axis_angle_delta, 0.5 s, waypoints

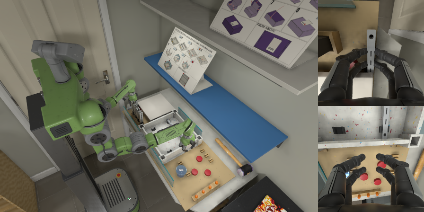R 595 -274 122, 13 1 -99, 99 0 13, 24, tips 18 -20 147, 18 20 147, -18 20 147, -18 -20 147. L 480 375 27, 0 0 -100, 0 100 0, 10, tips 18 13 146, 18 -14 145, -18 -13 145, -18 13 145. Base. Camera 52 -807 1240, 36 61 -70, 86 -51 0

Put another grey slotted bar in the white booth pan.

right position: 0.0 0.0 0.0; gripper: 2.4; index: 0.0 0.0 0.0; middle: 0.0 0.0 0.0; ring: 0.0 0.0 0.0
left position: -0.6 2.4 1.3; rotation: 0.03 0.74 -0.68 0.1; gripper: 0.0; thumb: 0.0 -2.5 -1.4; index: 0.0 3.5 -2.1; middle: 0.0 3.5 -2.1; ring: 0.0 -3.5 -2.1
base: 0.0 0.0 0.0
